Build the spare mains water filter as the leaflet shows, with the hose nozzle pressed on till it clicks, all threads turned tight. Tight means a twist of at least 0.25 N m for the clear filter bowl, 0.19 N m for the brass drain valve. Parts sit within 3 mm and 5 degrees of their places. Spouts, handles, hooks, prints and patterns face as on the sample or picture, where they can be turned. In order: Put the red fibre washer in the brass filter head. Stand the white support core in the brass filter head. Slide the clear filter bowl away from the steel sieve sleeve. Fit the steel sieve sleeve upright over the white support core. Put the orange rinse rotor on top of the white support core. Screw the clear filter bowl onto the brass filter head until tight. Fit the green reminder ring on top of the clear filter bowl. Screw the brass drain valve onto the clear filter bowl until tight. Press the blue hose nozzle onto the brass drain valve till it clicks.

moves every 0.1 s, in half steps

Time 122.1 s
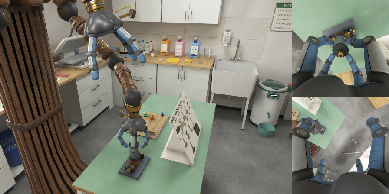C525 R473547419530594485450503414195t500390679i609500679m500609679r391500679e357476384 L483671464499600500494500600064t500542679i542500679m500458679r458500679e449585562

L499498502500402500500
L499498502500402500500
L497500505500402500500e484508488
L499498502499402498500
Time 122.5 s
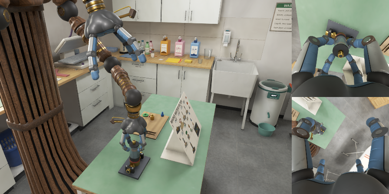C525 R473547419530594485450503414195t500390679i609500679m500609679r391500679e358476384 L483671464499600500427500569064t500542679i542500679m500458679r458500679e444589561

L497498503501402498500
L497498503500400500500
L499498502500400500500
L499498502499402498500e486506485
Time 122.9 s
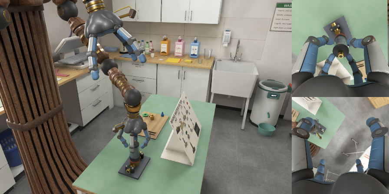C525 R473547419530594485450503414195t500390679i609500679m500609679r391500679e358476384 L483671464499600500400499500064t500542679i542500679m500458679r458500679e439592559

L499498504499402498500
L497498505500402500500
L497498503500412500500
L496498501499428498500
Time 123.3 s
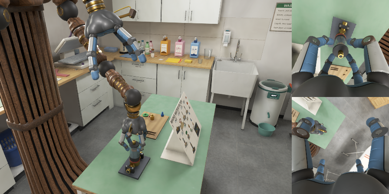C525 R473547419530594485450503414195t500390679i609500679m500609679r391500679e358476384 L483670464500600499425499434064t500542679i542500679m500458679r458500679e435595558

L499500502501456498500
L499498502500484500500
hold
hold
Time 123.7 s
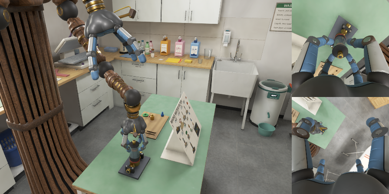C525 R473547419530594485450503414195t500390679i609500679m500609679r391500679e358476384 L482671464500600500440500420064t500542679i542500679m500458679r458500679e433595557

hold
hold
L499498504
L498496507
hold
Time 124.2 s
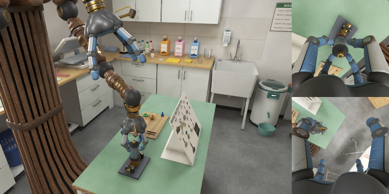C525 R473547419530594485450503414195t500390679i609500679m500609679r391500679e358476384 L483670464500600500440500420064t500542679i542500679m500458679r458500679e433595557

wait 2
Lt500495500i495500500m500505500r506500500
Lt500494500i494500500m500506500
Lt500494500r506500500
L499498502500502500500t500494500i494500500m500506500r506500500
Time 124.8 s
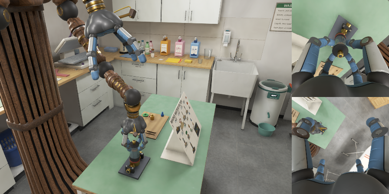C525 R473547419530594485450503414195t500390679i609500679m500609679r391500679e358476384 L483670464500600500439500420055t500537679i538500679m500462679r462500679e433596557

Lt500494500i494500500m500506500r506500500
L499498504499506498500t500499499i494500499m500501499r502500499
L499498504499528498500t500494497i492500496m500509496r509500496e516490500
L499500504500556500500t500489494i485500492m501516492r517500492
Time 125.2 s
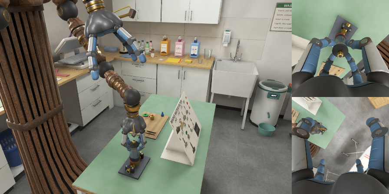C525 R473547419530594485450503414195t500390679i609500679m500609679r391500679e358476384 L482670464501600500432500427051t500535679i535500680m499464679r465500679e434595558

L499498504500582500500t500484492i479501489m501523489r523500489
L499498504500596500500t500485493m501521490r522499490
L499496504500602500500
L499496504500604500500e529476501
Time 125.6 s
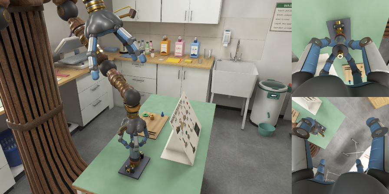C525 R473547419530594485450503414195t500390679i609500679m500609679r391500679e358476384 L482671464500600500401500487048t500533678i534500678m500466678r466500679e438593560

L501496502501604502500
L501496502501602502500
L501496502498602501500
L499496504498602501500
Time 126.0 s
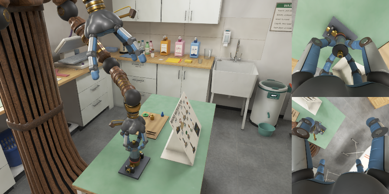C525 R473547419530594485450503414195t500390679i609500679m500609679r391500679e358476384 L482671464500600500420500561048t500533678i534500678m500466678r466500679e443590561

L499496502500602500500e528474497
L501496502500604500500
L499496502501604502500
L499496502501602502500
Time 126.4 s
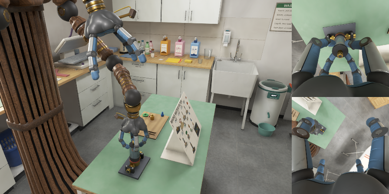C525 R473547419530594485450503414195t500390679i609500679m500609679r391500679e357476384 L483671464500600500487500599048t500533678i534500678m500466678r467500679e448586562

L499496502500600500500e523472494
L499496502498600501500
L499496504500598500500
L499496502500598500500
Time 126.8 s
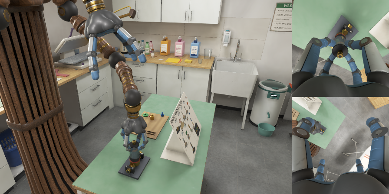C525 R473547419530594485450503414195t500390679i609500679m500609679r391500679e357476384 L483671464500600500551500586048t500533678i534500678m500466678r467500679e452581563

L499496502500598500500
L499496504500598500500e518472489
L499496504500598500500
L499496504501598502500
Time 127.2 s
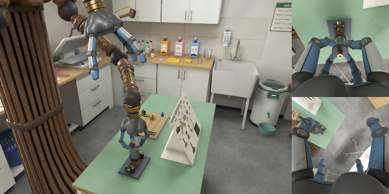C525 R473547419530594485450503414195t500390679i609500679m500609679r391500679e357476384 L483671464500600500598500519048t500533678i534500678m500466678r467500679e456577563

L499494504500598500500
L499496504500598500500
L499496504500598500500e515474488
L499494504500598500500
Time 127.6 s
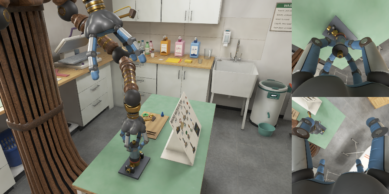C525 R473547419530594485450503414195t500390679i609500679m500609679r391500679e357476384 L482671464500600500585500448048t500533678i534500678m500466678r466500679e459572563

L499496504500592500500
L499496504500580500500
L499494504500558500500
L501494504500528500500
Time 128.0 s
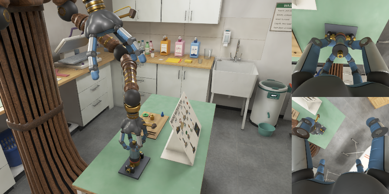C525 R473547419530594485450503414195t500390679i609500679m500609679r391500679e357476384 L482671464500600500541500409048t500533678i534500678m500466678r466500679e461570562

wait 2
Lt500489495i483500493m500517493r517500492
Lt500496499i493500498m500506498r507500498
L499494504499496498500t500501500i501500500m500499500r499500500
Lt500501500m500499500r499500500
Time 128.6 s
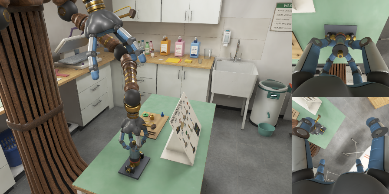C525 R473547419530594485450503414195t500390679i609500679m500609679r391500679e358476384 L482671464500600500538500408049t500534679i534500679m500465679r465500679e461569563

Lt500501499i502500499m500498499r499500499
L499496502500492500500t500502499i502500499m500498499r499500499
L499496502500470500500t500505499i505500500m500495500r495500499
L499498502500444500500t500505500i505500500r494500499e493504489
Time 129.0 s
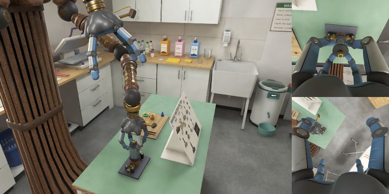C525 R473547419530594485450503414195t500390679i609500679m500609679r391500679e358476384 L483671464501600500548500412056t500538678i537500678m500462678r462500679e461570563

L497498503500420500500i504500501r495500500
L497498503500406500500r498500500
L497500503500402500500
L499498504500402500500e485514490
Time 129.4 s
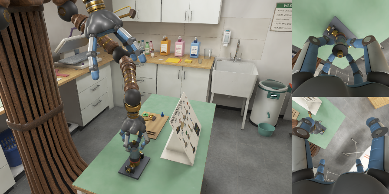C525 R473547419530594485450503414195t500390679i609500679m500609679r391500679e357476384 L483671464500600500592500461062t500541678i541500679m500459679r458500678e459574563

L497498505500402500500
L499498502499402498500
L497500503500402500500
L499498502500400500500e485512490
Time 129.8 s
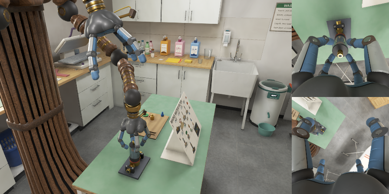C525 R473547419530594485450503414195t500390679i609500679m500609679r391500679e357476384 L483671464499600500594500535062t500541678i541500679m500459679r458500678e455578563

L499500504502400499500
L499498504502402499500
L497498503499402498500
L497498503499402498500
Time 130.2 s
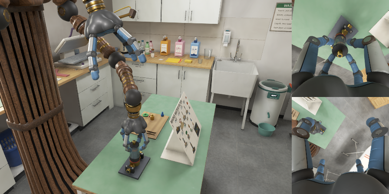C525 R473547419530594485450503414195t500390679i609500679m500609679r391500679e357476384 L483671464499600501553500585062t500541678i541500679m500459679r458500678e451582563

L499498502500402500500e485512490
L499498504500402500500
L499498504500402500500
L497500503499402498500
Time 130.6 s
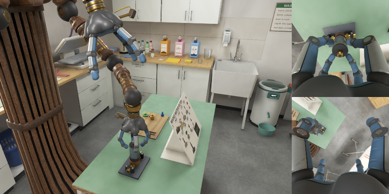C525 R473547419530594485450503414195t500390679i609500679m500609679r391500679e357477384 L483671464499600500480500598062t500541678i541500679m500459679r458500678e447587562

L497498503499402498500e482510488
L497498503500402500500
L501498502500400500500
L497500503500400500500
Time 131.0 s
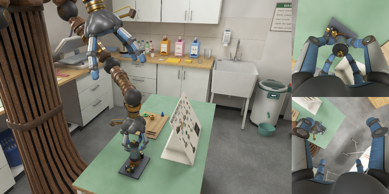C525 R473547419530594485450503414195t500390679i609500679m500609679r391500679e358476384 L483671464499600500413500550062t500541678i541500679m500459679r458500678e443590561

L497498503499402498500e484508488
L497498505499402498500
L499496502499402498500
L499498502500402500500
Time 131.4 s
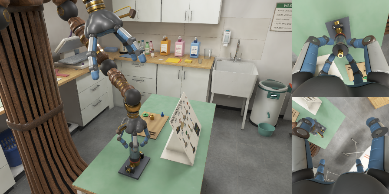C525 R473547419530594485450503414195t500390679i609500679m500609679r391500679e358476384 L483671464500600499403500477062t500541678i541500679m500459679r458500678e438593560

L499498502500402500500
L499498502500412500500e490500486
L497500503500428500500
L499498504501454498500
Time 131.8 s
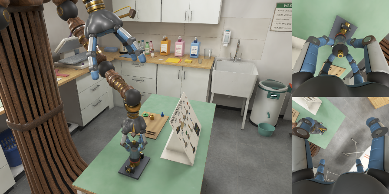C525 R473547419530594485450503414195t500390679i609500679m500609679r391500679e358476384 L483671464500600500437499422062t500541678i541500679m500459679r458500678e434595558

hold
hold
hold
Lt500497500i495500499m500504500r504500500
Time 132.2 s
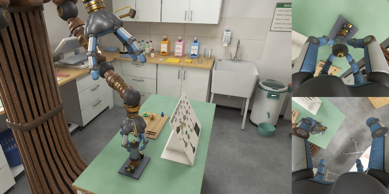C525 R473547419530594485450503414195t500390679i609500679m500609679r391500679e358476384 L482671464501600500444501417062t500541678i541500679m500459679r458500678e434595557

Lt500496500i495500499
L499498502498502501500i495500500m500505500r504500500
Lt500496500i496500500m500505500r504500500
L499498504500502500500t500496500i496500500m500505500r504500500
